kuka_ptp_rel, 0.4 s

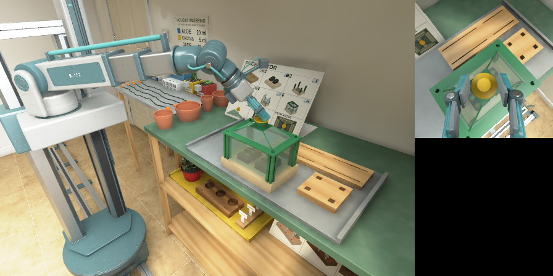R joints -32 97 79 80 16 -59 155, 658 446 1046, 38 52 -76, 81 -59 0, 44. Torso joints 656. Base. Camera 1058 -111 1343, -67 56 -49, 66 75 -4

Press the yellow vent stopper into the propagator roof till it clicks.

PTP_REL {A1 0.08, A2 4.22, A3 -3.2, A4 -3.2, A5 -0.58, A6 -4.03, A7 1.25}
GRIP(71.2)
